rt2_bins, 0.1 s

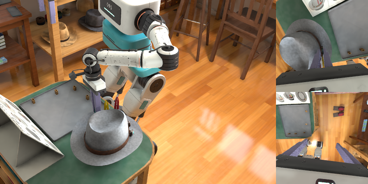R 417 -143 356, 0 0 -100, 0 -100 0, 128. L 426 377 147, 0 17 -99, -3 -98 -17, 13. Base. Camera 909 1291 1164, -46 -60 -66, -83 56 7

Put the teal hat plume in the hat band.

0 128 128 128 128 128 128 0 128 127 130 128 128 128 229 128 128 128
